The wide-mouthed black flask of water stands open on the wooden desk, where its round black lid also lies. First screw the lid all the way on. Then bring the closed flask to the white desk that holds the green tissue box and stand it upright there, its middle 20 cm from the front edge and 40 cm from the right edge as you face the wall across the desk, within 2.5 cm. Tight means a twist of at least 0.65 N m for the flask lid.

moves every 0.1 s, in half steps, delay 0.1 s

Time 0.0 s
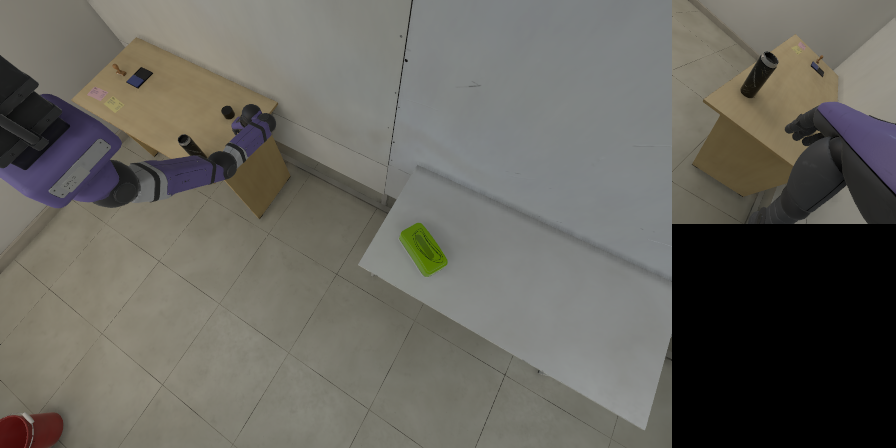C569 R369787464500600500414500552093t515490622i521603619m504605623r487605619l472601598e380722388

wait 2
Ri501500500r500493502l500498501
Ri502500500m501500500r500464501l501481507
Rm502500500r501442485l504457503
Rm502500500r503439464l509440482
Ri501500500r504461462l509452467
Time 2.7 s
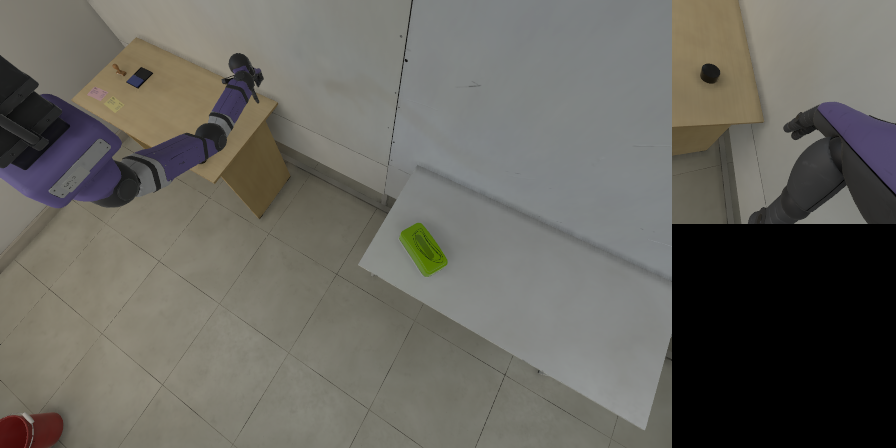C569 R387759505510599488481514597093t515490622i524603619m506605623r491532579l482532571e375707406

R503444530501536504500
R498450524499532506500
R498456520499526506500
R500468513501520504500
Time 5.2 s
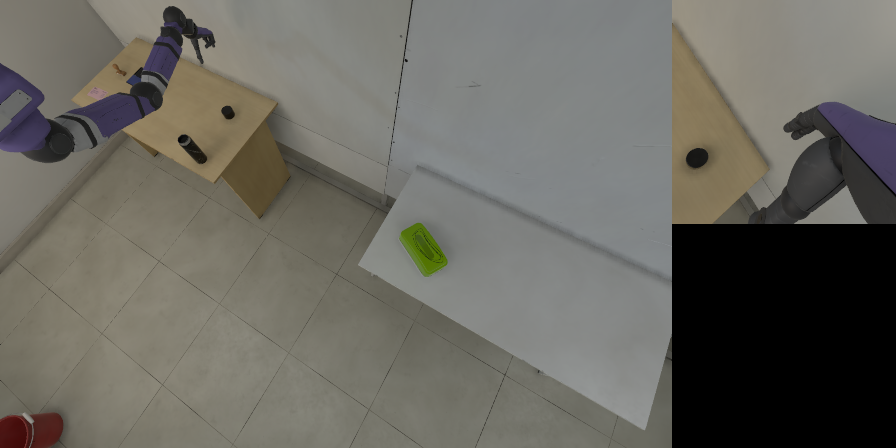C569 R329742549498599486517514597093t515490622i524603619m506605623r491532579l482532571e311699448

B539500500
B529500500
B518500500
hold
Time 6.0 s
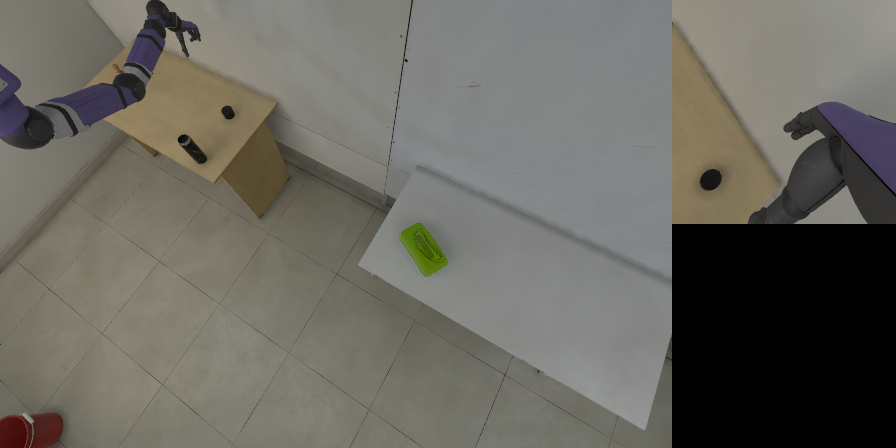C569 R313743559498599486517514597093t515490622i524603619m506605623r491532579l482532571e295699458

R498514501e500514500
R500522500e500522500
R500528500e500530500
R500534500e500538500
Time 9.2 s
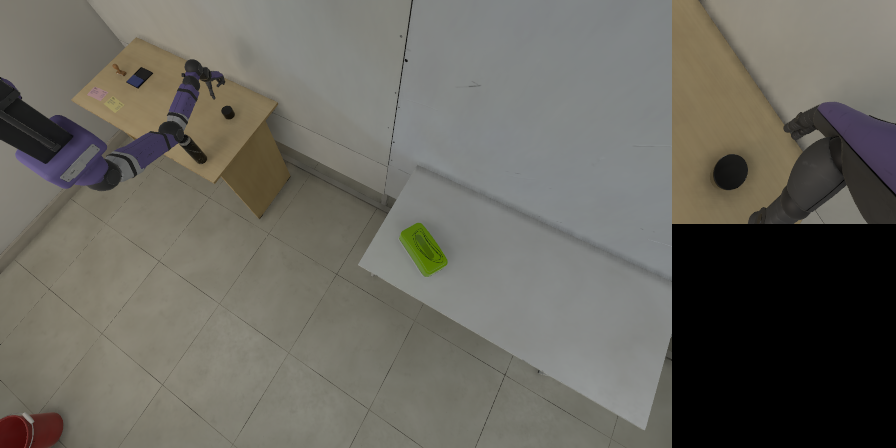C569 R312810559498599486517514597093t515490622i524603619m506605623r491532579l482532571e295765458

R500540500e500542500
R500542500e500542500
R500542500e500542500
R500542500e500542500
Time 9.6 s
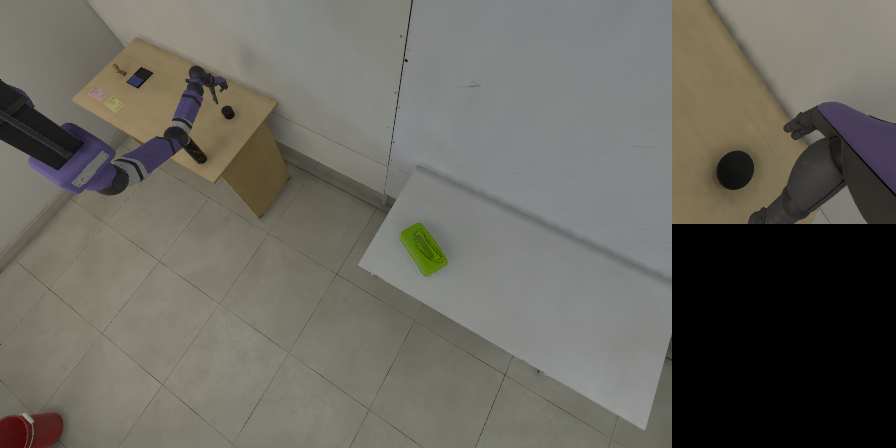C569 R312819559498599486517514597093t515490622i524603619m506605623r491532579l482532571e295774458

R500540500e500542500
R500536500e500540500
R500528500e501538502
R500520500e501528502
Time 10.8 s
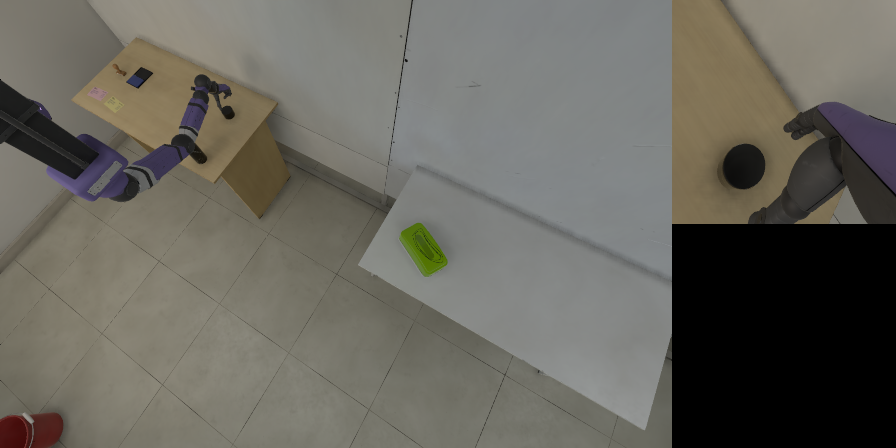C569 R312830559498599486517514597093t515490622i524603619m506605623r491532579l482532571e295787459

R478552502t500505500i500497501m500495500
R476570501t500503500m500497500
R480576500i500498501
R490570500
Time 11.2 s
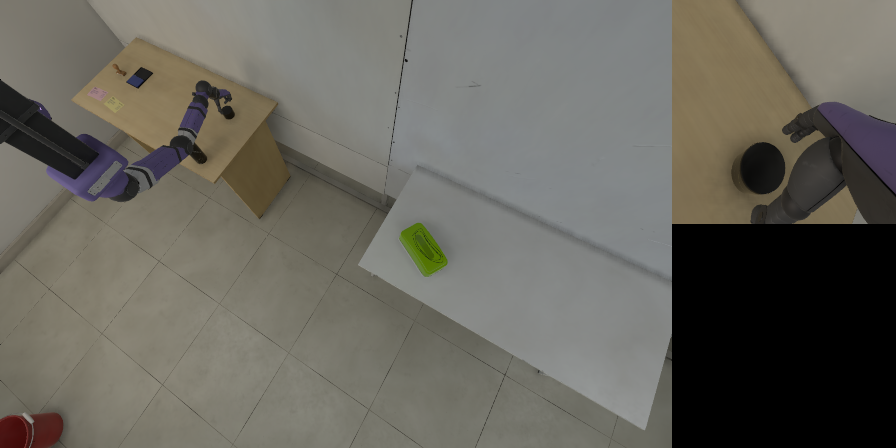C569 R308842560497599486517514597088t515496622i524599620m506599623r491532579l482532571e292789458

R497552500
R500532500
R500516500
hold
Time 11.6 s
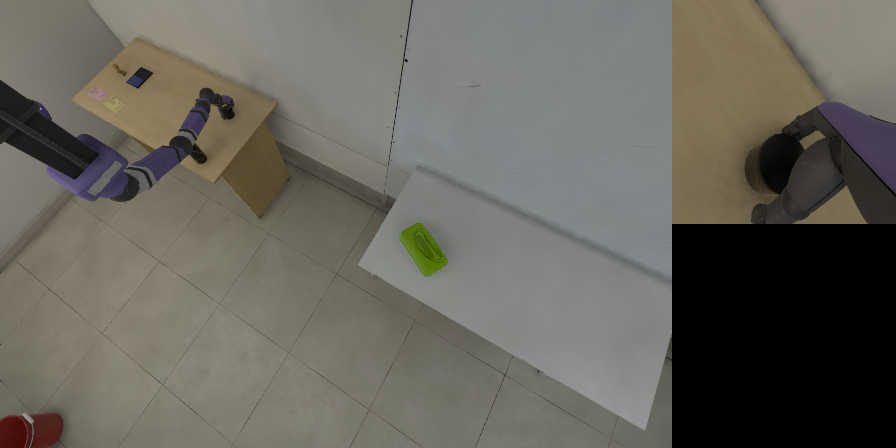C569 R307852560498599486517514597086t515497622i524598621m506599623r491532579l482532571e291789458

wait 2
Rt500505500i500495501m500495500
hold
Rm500495500
Rt500504500i500495501m500495500
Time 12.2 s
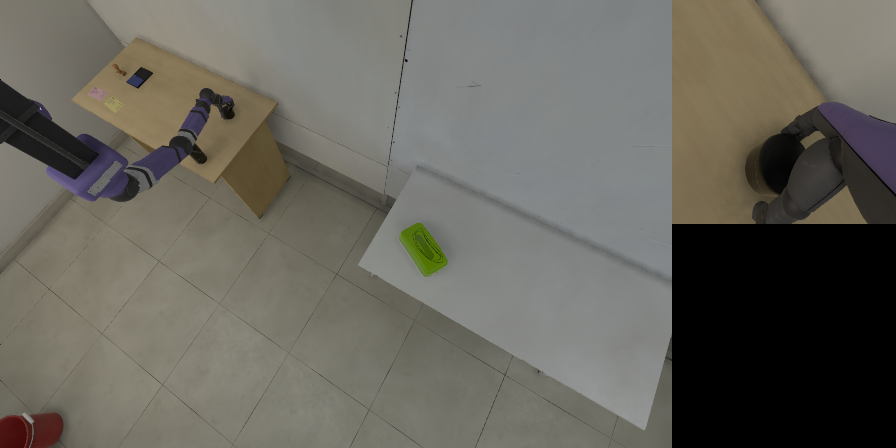C569 R307852560498599486517514597079t515500622i524594622m506595623r491532579l482532571e291789458

Rt500504500i500489501m500495500
Rt500504500m500495500
Rt500504500m500495500
Rt500501500i500499500m500495500
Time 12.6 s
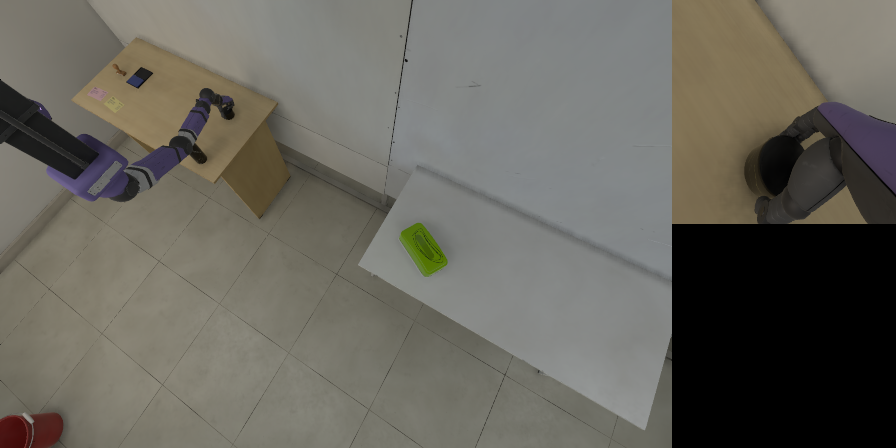C569 R307852560498599486517514597068t515504622i524584623m506589623r491532579l482532571e291789458

Rt500498500m500495500
Rm500495500
Rm500495500
Rm500495500
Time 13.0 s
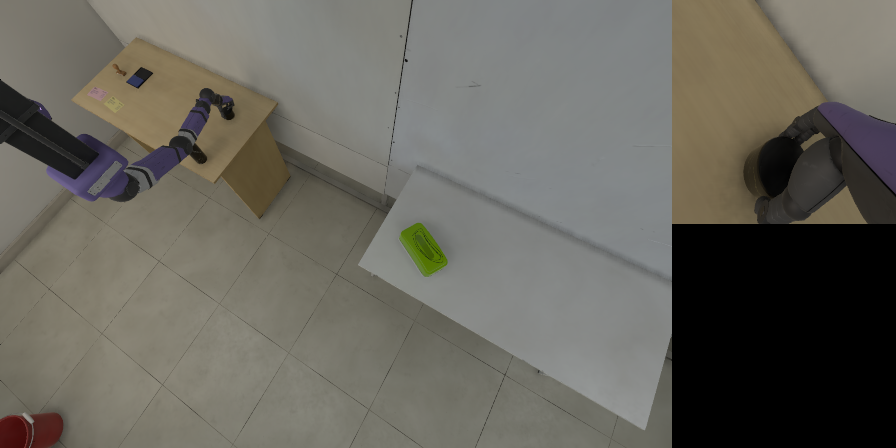C569 R307852560498599486517514597066t515503622i524584623m506584623r491532579l482532571e291789458

Rt500504500i500498500m500499500
Rt500509500i500496500m500498499r500499496l501500497
Rl502499496
Rt499508500i500495500m500494499r500499496
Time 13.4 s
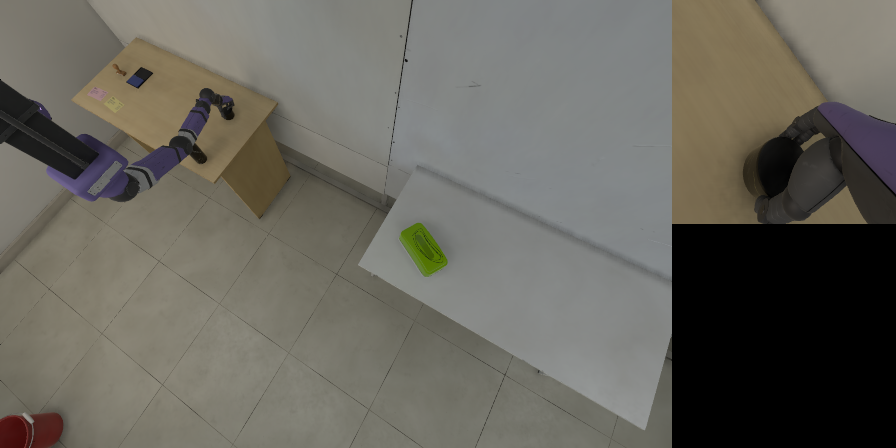C569 R307852560498599486517514597063t516505622i524583623m506583623r491531577l482532569e291789458

Rr500499496l501499496
Ri499494500r500499496l501499496
Rt500506499r500499496
R500498500r500499496l501500497
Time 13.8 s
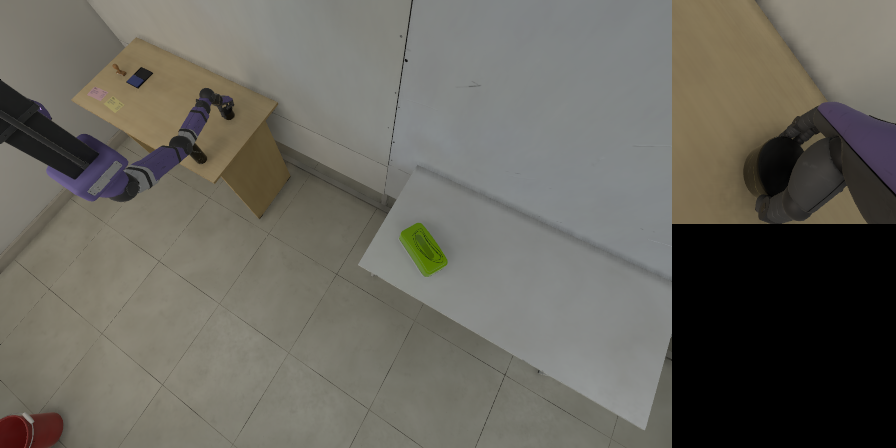C569 R307852560498599486517514597062t515506623i524583623m506583623r491530573l483530564e291789458

R500490500e499494498
R500478500r500499496l501501498e499482498
R500468500e499468498
R500458500e499462498
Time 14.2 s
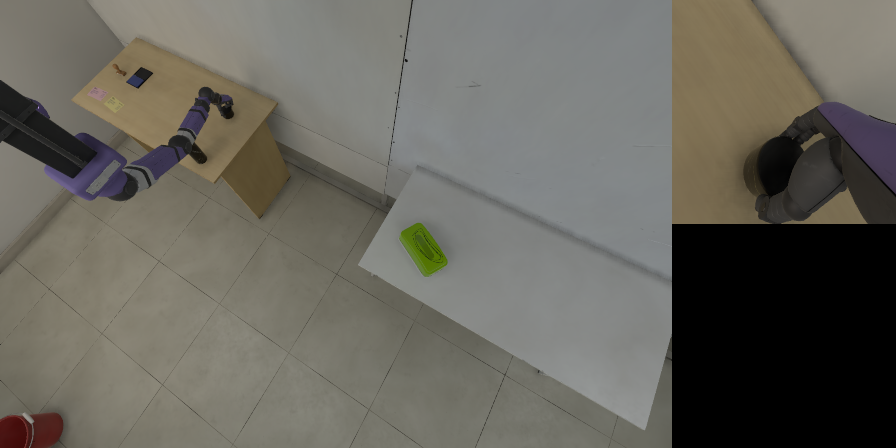C569 R307849560498599486517514597062t516506623i524583623m506583623r492529569l483531561e291788458

R500450500r500500497e499460498
R500450500e499460498
R500456500e500458500
R500458500e500458500
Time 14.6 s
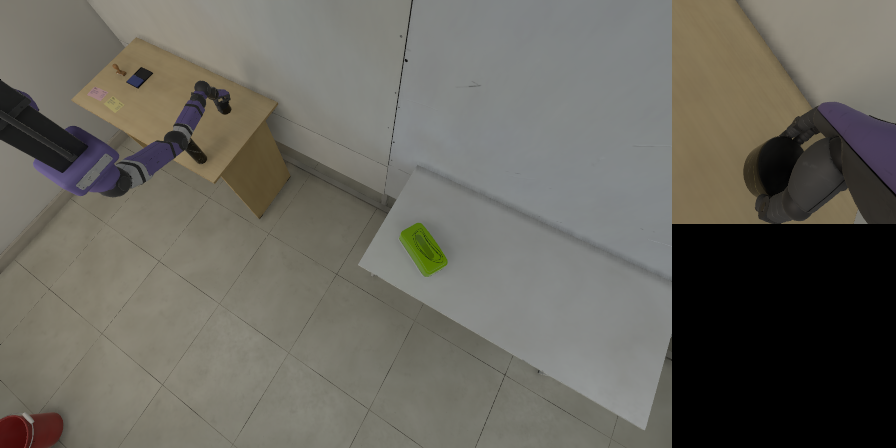C569 R307838560498599486517514597062t516506623i524583623m506583623r492529568l483531560e291779458

R500460500e500458500
R501458502e500458500
R500460500e500460500
R500462500e500460500
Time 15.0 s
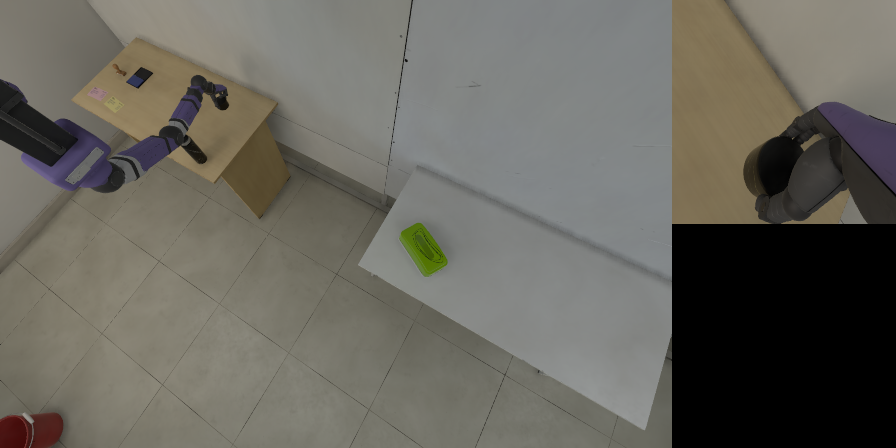C569 R307830560498599486517514597062t516506623i524583623m506583623r492529568l483531560e291770458

R500460500e500460500
R500460500e500460500
R500458500e500460500
R500462500e500458500
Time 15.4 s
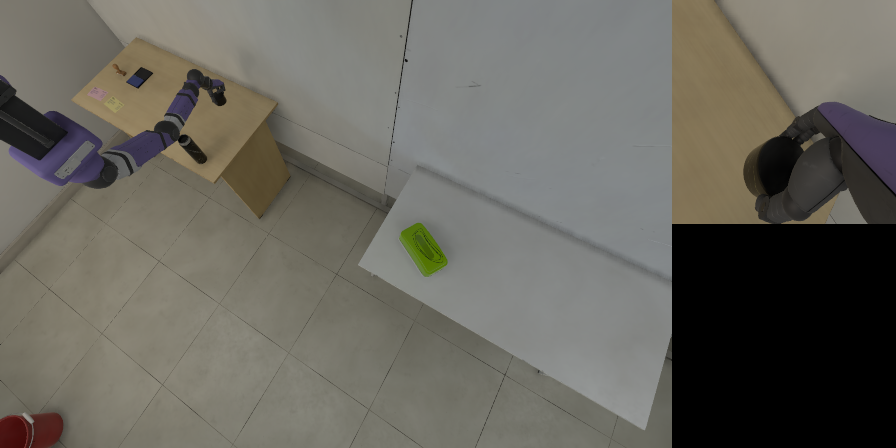C569 R307821560498599486517514597062t516506623i524583623m506583623r492529568l483531560e291762458

R500460500e500458500
R500456500e500458500
R500456500e500458500
R500458500e500458500
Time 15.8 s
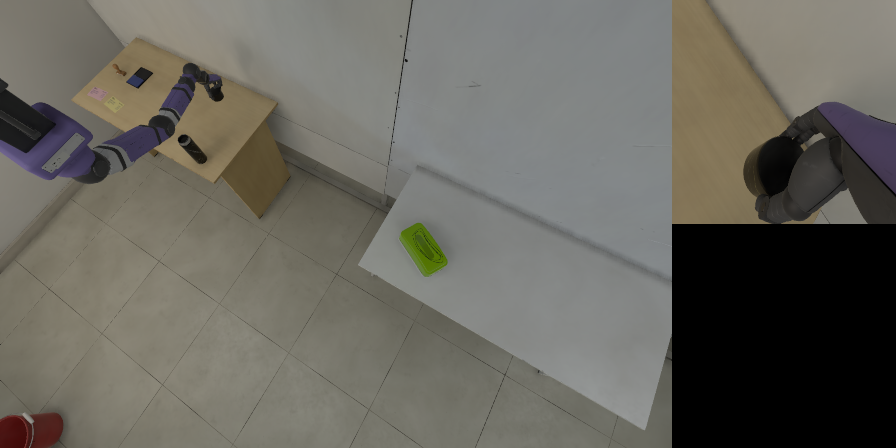C569 R307812560498599486517514597062t516506623i524583623m506583623r492529568l483531560e291753458

R500460500e500458500
R500458500e500458500
R500462500e500458500
R498470501e500456500
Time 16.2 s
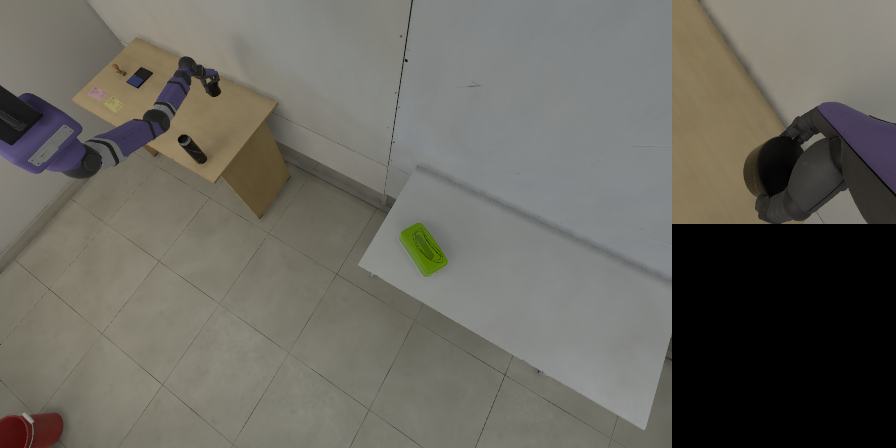C569 R307803559498599486517514597062t516506623i524583623m506583623r492529568l483531560e291744458

R500482500e500468500
hold
hold
hold
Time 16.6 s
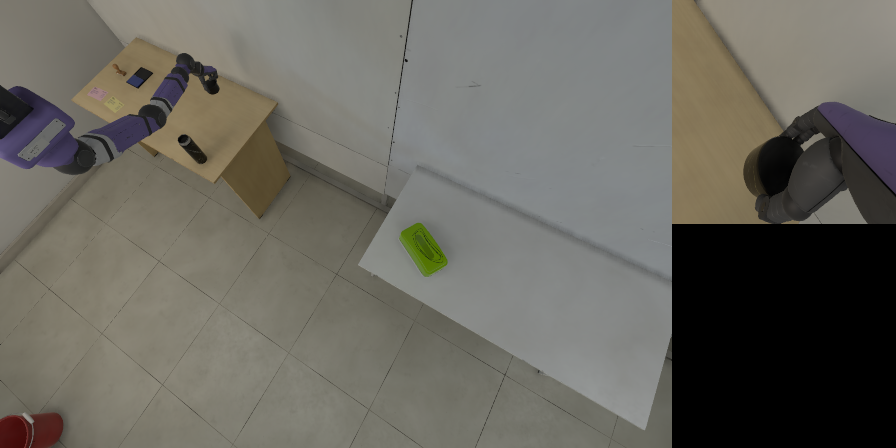C569 R307801559498599486517514597062t516506623i524583623m506583623r492529568l483531560e291738458

hold
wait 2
R498492501e500494500
R498482501e500484500
R501470502e500470500
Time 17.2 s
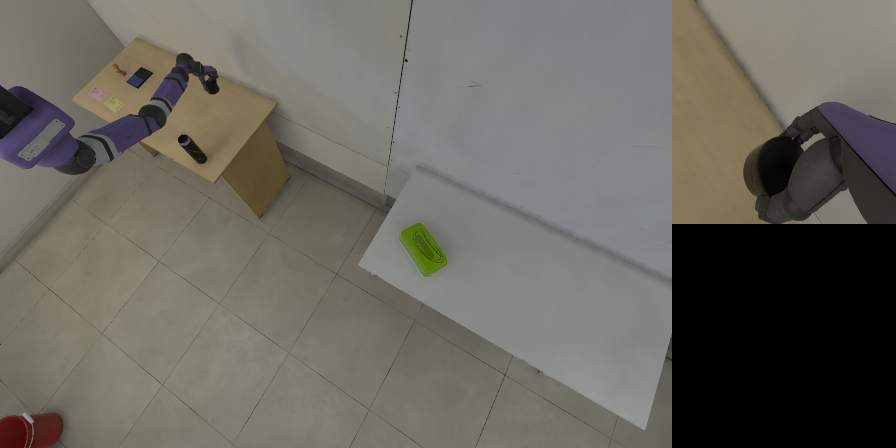C569 R307799559498599486517514597062t516506623i524583623m506583623r492529568l483531560e291738458

R501462502e500462500
R500452500t498506499i500494500e499462498
R500450500e499462498
R500456500e499462498
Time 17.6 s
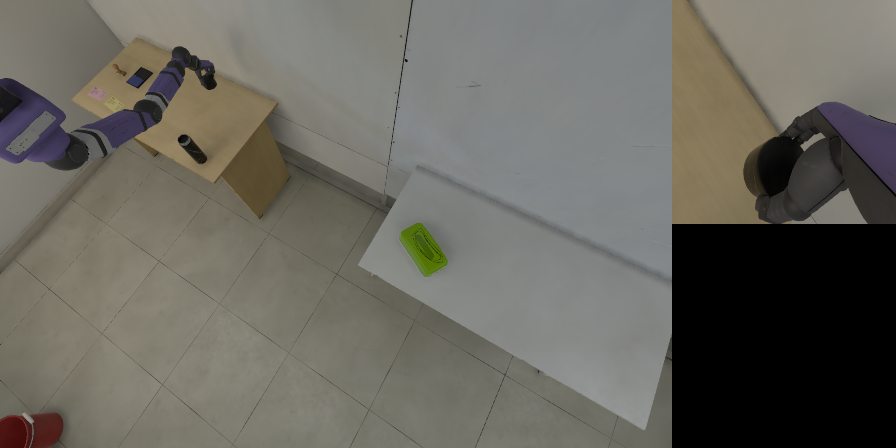C569 R307790560498599486517514597062t515506623i524583623m506583623r492529568l483531560e291731458

R500460500e500462500
R500462500e500462500
R500464500e500462500
R500460500t500506499e500462500
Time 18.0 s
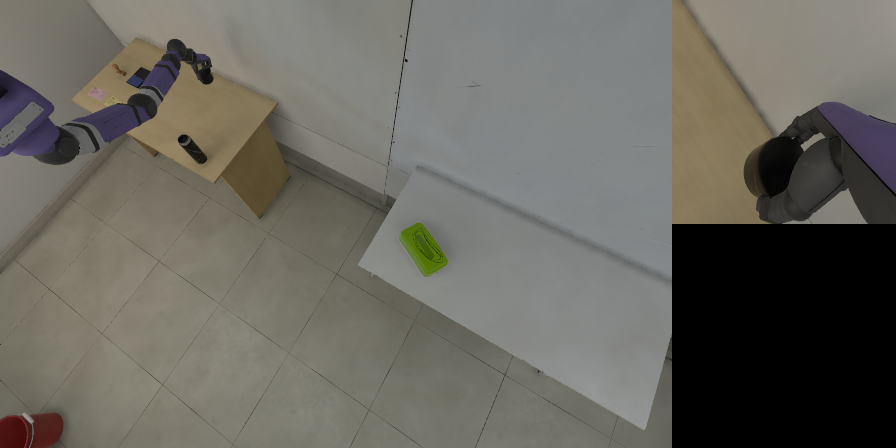C569 R307782560498599486517514597062t514506623i524583623m506583623r492529568l483531560e291723458

R500460500e500462500
R500462500e500462500
R500464500e500460500
R500462500e500460500
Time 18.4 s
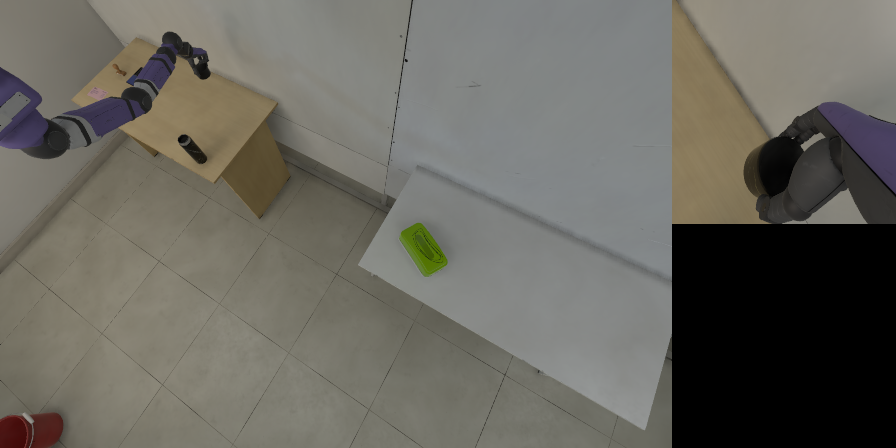C569 R307774560498599486517514597062t515506623i524583623m506583623r492529568l483531560e291715458

R500458500e500460500
R500458500e500460500
R500462500t501506499e500460500
R500462500e500460500
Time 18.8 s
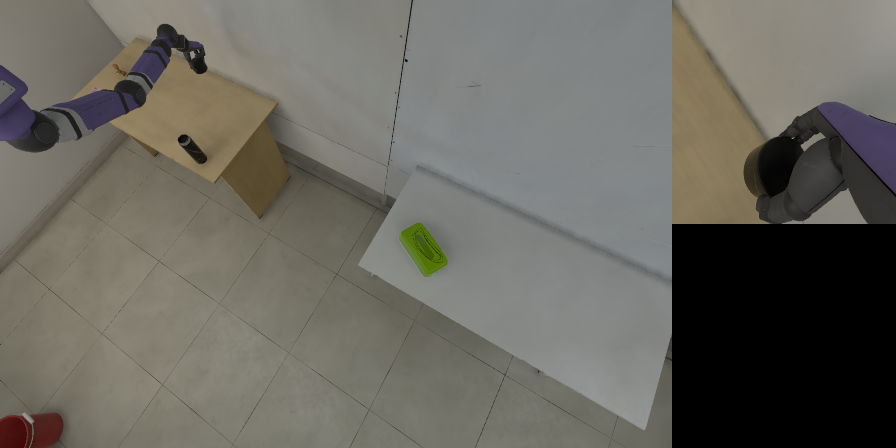C569 R307765560498599486517514597062t515506623i524583623m506583623r492529568l483531560e291706458

R500458500e500460500
R500460500e500460500
R500460500e500460500
R500460500e500460500
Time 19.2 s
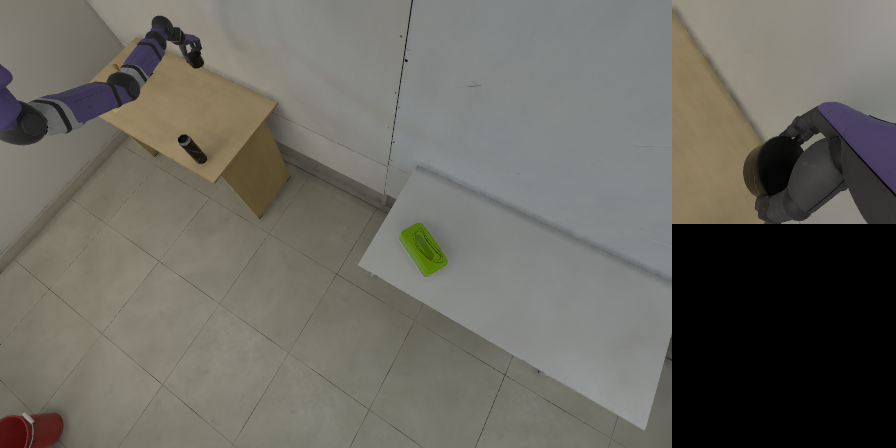C569 R307757560498599486517514597062t516506623i524583623m506583623r492529568l483531560e291698458

R501460502e500460500
R500468500e500460500
R500478500e500462500
R500490500e500478500
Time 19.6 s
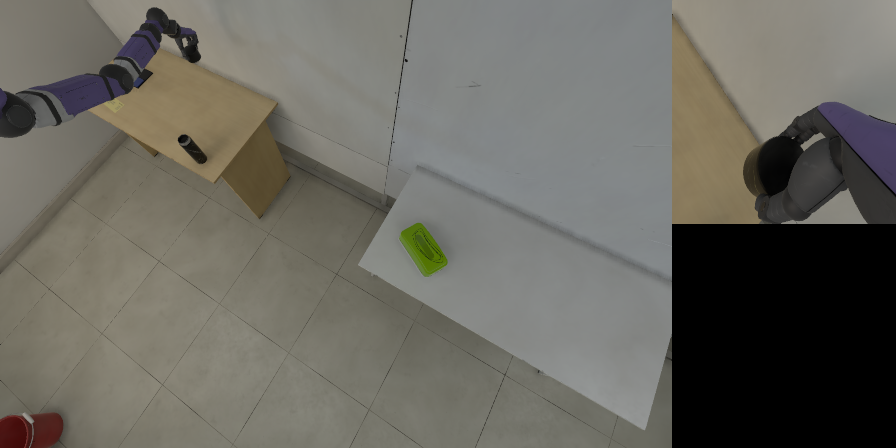C569 R307749560498599486517514597062t516506623i524583623m506583623r492529568l483531560e291689458

hold
hold
hold
hold
R495504494500492500500
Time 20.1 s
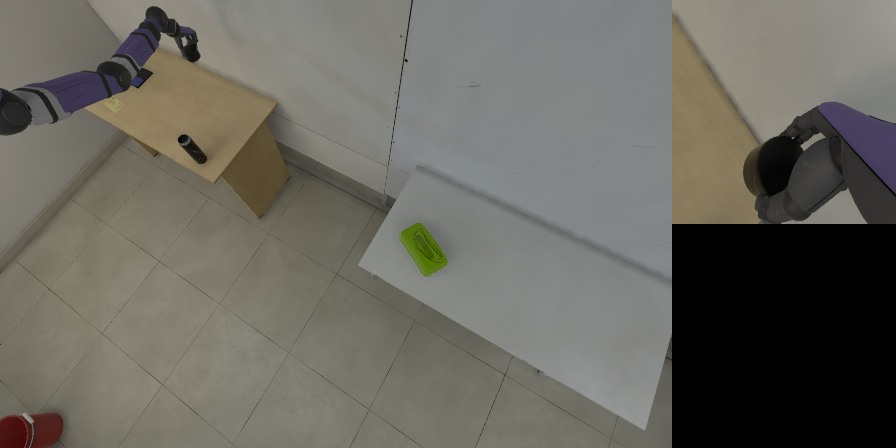C569 R307749560498599486517514597062t516506623i524583623m506583623r492529568l483531560e291686458

R489510483500484500500
R481522466500468500500
R473530455500454500500
R470536445500446500500
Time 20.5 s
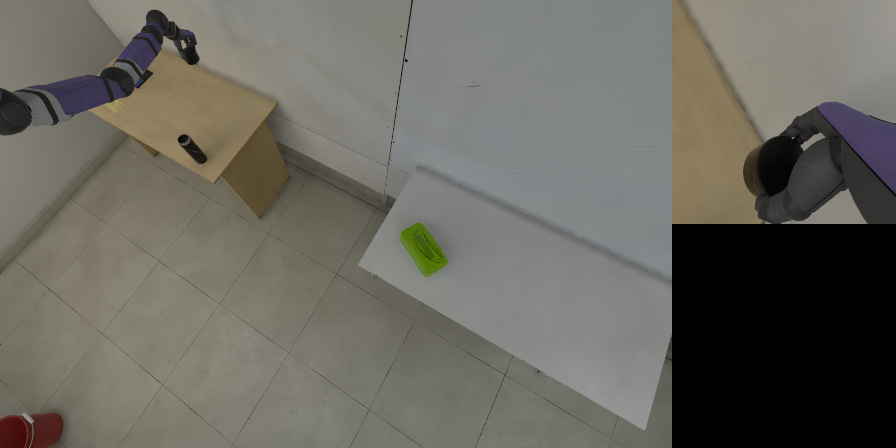C569 R305751556500599486505514599062t516506623i524583623m506583623r492529568l483531560e292691454

R463538440501442502500
R463542437500438503500
R463542437498438501500
R463540437498438501500
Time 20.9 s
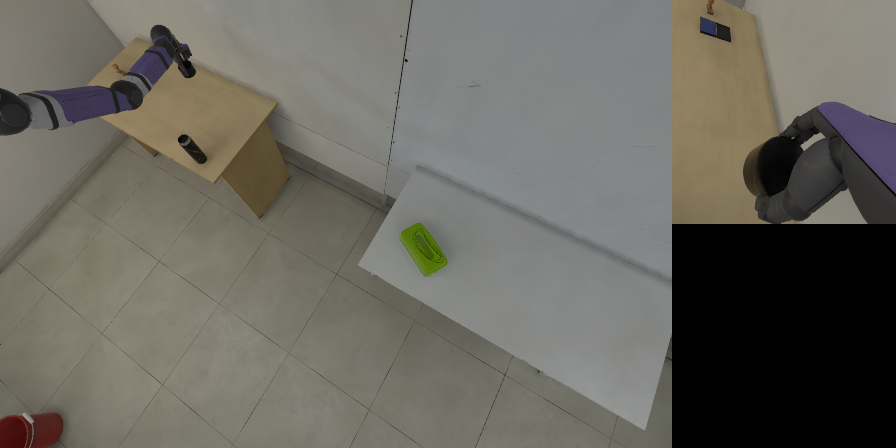C569 R298760544506599487464514592062t516506623i524583623m506583623r492529568l483531560e297698448

R462542436500438503500
R463542437500436503500
R463542437498436501500
R463540437498438501500
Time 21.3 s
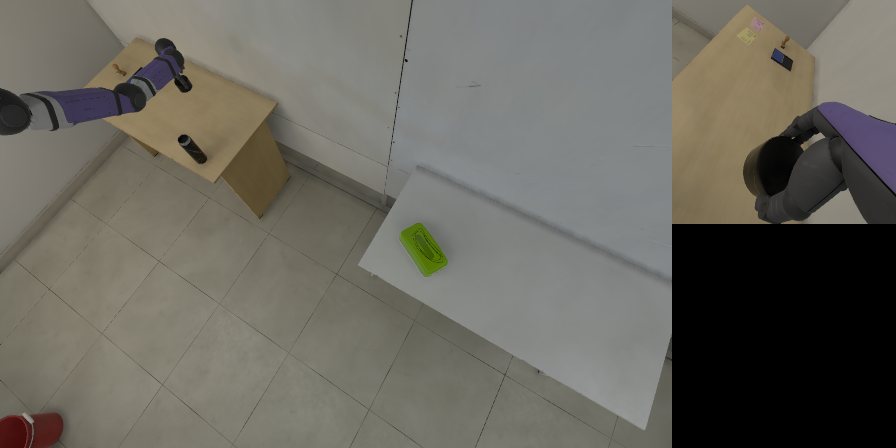C569 R290768531511599491427514567062t516506623i524583623m506583623r492529568l483531560e299698446

R462540438498438501500
R463540437500438500500
R463540437500438500500
R465542436498440501500t498506499i499494500m501494499
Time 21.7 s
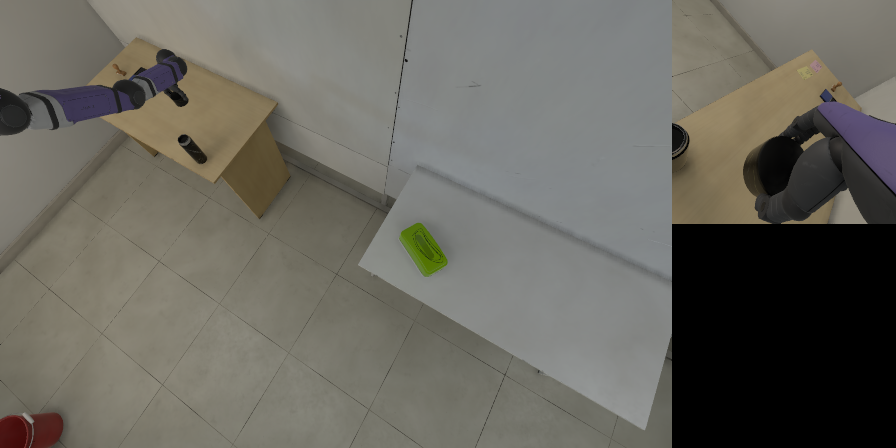C569 R283777518514599497405514528062t516506623i524583623m506583623r492529568l483531560e299697448

R463540440498440501500
R463540437500440500500
R465538439499440498500
R470534445499448498500
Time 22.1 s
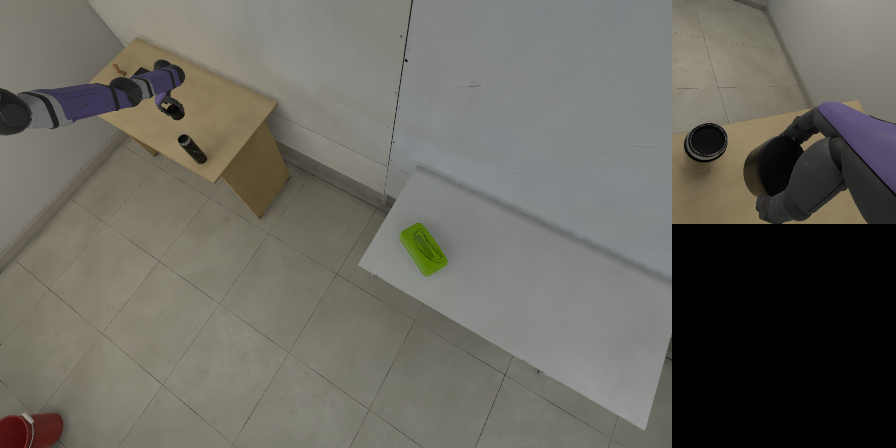C569 R275786505513599503402514484062t515506623i524583623m507583623r492529568l483531560e296696449

R475526459500456500500
R484520467500470500500
R491512482500482500500t501506499
R495506491
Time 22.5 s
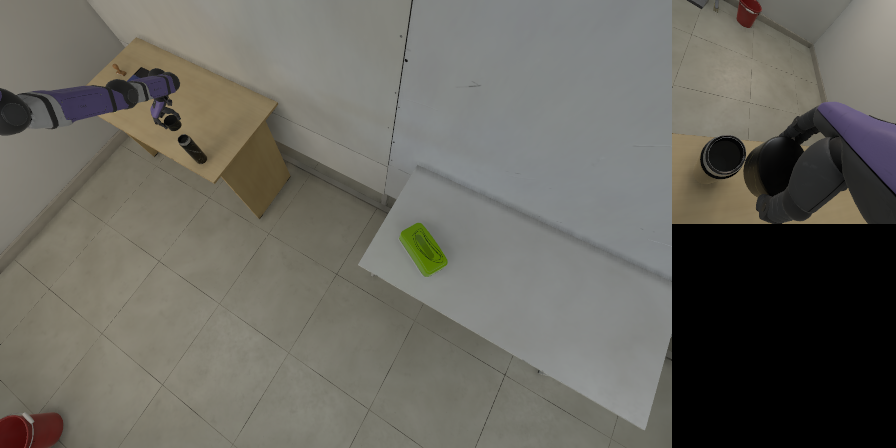C569 R269792495512599507413514453062t515506623i524583623m507583623r492529568l483531560e291698449

hold
hold
hold
R505502493
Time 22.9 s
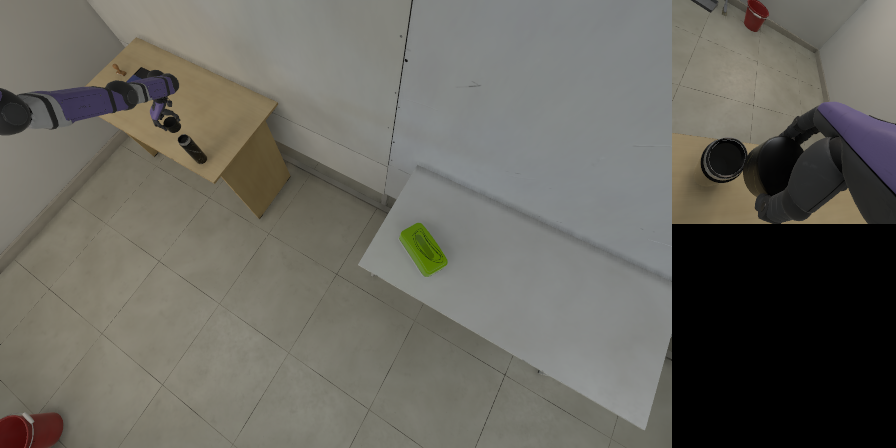C569 R269793494512599507414514450062t516506623i524583623m507583623r492529568l483531560e291698449

R512506486500498500500
R522514470498496501500
R528518461498496501500
R529528459
